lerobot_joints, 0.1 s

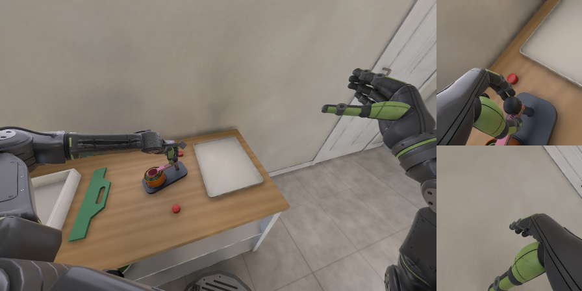R joints 34 30 0 143 30 -65 95, 455 -162 500, 58 81 -2, 76 -54 35, 96, tips 15 -12 123, 21 106 124, 4 106 125, -13 107 122, -28 104 102. L joints 96 63 -119 104 47 -51 76, 520 342 96, 0 0 -100, -97 -22 0, 38, tips 15 -20 124, 24 -73 125, 6 -73 125, -10 -40 66, -21 -39 60. Torso joints 445. Base. Camera 103 21 620, 72 17 -67, 23 -97 0
{"right_j1.pos": 33.9, "right_j2.pos": 30.3, "right_j3.pos": 0.1, "right_j4.pos": 142.6, "right_j5.pos": 30.3, "right_j6.pos": -65.0, "right_j7.pos": 94.7, "right_grip.pos": 100, "right_thumb_x.pos": 14.9, "right_thumb_y.pos": -12.0, "right_thumb_z.pos": 123.1, "right_index_x.pos": 21.1, "right_index_y.pos": 105.7, "right_index_z.pos": 124.2, "right_middle_x.pos": 3.9, "right_middle_y.pos": 106.3, "right_middle_z.pos": 125.3, "right_ring_x.pos": -12.5, "right_ring_y.pos": 106.7, "right_ring_z.pos": 121.6, "right_little_x.pos": -28.2, "right_little_y.pos": 104.4, "right_little_z.pos": 102.2, "left_j1.pos": 95.8, "left_j2.pos": 63.0, "left_j3.pos": -118.5, "left_j4.pos": 104.5, "left_j5.pos": 47.2, "left_j6.pos": -50.7, "left_j7.pos": 75.7, "left_grip.pos": 40, "left_thumb_x.pos": 15.2, "left_thumb_y.pos": -19.9, "left_thumb_z.pos": 124.4, "left_index_x.pos": 23.9, "left_index_y.pos": -73.0, "left_index_z.pos": 125.4, "left_middle_x.pos": 6.2, "left_middle_y.pos": -73.4, "left_middle_z.pos": 125.1, "left_ring_x.pos": -9.7, "left_ring_y.pos": -40.1, "left_ring_z.pos": 65.7, "left_little_x.pos": -21.5, "left_little_y.pos": -39.3, "left_little_z.pos": 59.6, "t1.pos": 444.7, "forward.pos": 0.0, "left.pos": 0.0, "turn_left.pos": 0.0}

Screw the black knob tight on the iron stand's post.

{"right_j1.pos": 34.1, "right_j2.pos": 30.4, "right_j3.pos": 0.0, "right_j4.pos": 142.6, "right_j5.pos": 30.4, "right_j6.pos": -65.1, "right_j7.pos": 94.7, "right_grip.pos": 100, "right_thumb_x.pos": 14.9, "right_thumb_y.pos": -12.0, "right_thumb_z.pos": 123.1, "right_index_x.pos": 21.1, "right_index_y.pos": 105.6, "right_index_z.pos": 124.3, "right_middle_x.pos": 3.9, "right_middle_y.pos": 106.3, "right_middle_z.pos": 125.3, "right_ring_x.pos": -12.6, "right_ring_y.pos": 106.7, "right_ring_z.pos": 121.6, "right_little_x.pos": -28.2, "right_little_y.pos": 104.3, "right_little_z.pos": 102.2, "left_j1.pos": 93.3, "left_j2.pos": 55.8, "left_j3.pos": -115.0, "left_j4.pos": 103.1, "left_j5.pos": 47.1, "left_j6.pos": -71.0, "left_j7.pos": 100.7, "left_grip.pos": 40, "left_thumb_x.pos": 14.9, "left_thumb_y.pos": -19.6, "left_thumb_z.pos": 124.5, "left_index_x.pos": 23.9, "left_index_y.pos": -72.9, "left_index_z.pos": 125.5, "left_middle_x.pos": 6.2, "left_middle_y.pos": -72.9, "left_middle_z.pos": 125.1, "left_ring_x.pos": -9.8, "left_ring_y.pos": -40.3, "left_ring_z.pos": 65.4, "left_little_x.pos": -21.3, "left_little_y.pos": -39.4, "left_little_z.pos": 59.7, "t1.pos": 444.1, "forward.pos": 0.1, "left.pos": -0.1, "turn_left.pos": 0.0}
